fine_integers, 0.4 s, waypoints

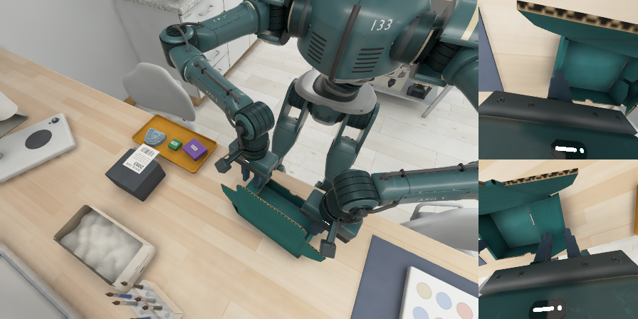R 474 -75 102, 9 1 -100, -14 -99 -3, 25. L 506 119 73, 6 -8 -100, -14 -99 7, 0. Base. Camera 730 66 646, -45 -31 -83, -50 86 -5
47369,-7531,10220,-31112,2208,-1462,2464,50619,11882,7339,30589,-2072,959,0,0,0,0

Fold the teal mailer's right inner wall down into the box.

47442,-6608,7516,-32219,2235,-1420,4615,50683,11952,6640,30609,-2063,959,0,-1,-2,0
